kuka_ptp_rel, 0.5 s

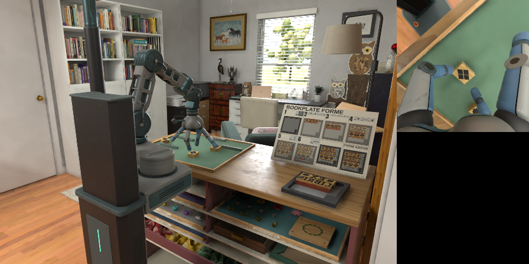R joints -78 89 12 119 1 49 -22, 416 96 69, 0 -1 -100, 98 17 -1, 61, tips 0 -40 157, 124 0 138, 0 40 158, -124 0 138. Torso joints 592. Base. Camera -655 -725 500, 78 57 -26, 59 -81 -1

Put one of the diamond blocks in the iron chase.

PTP_REL {A1 -0.08, A2 -0.08, A3 1.86, A4 0.65, A5 -0.01, A6 -2.50, A7 0.17}
GRIP(60.3)
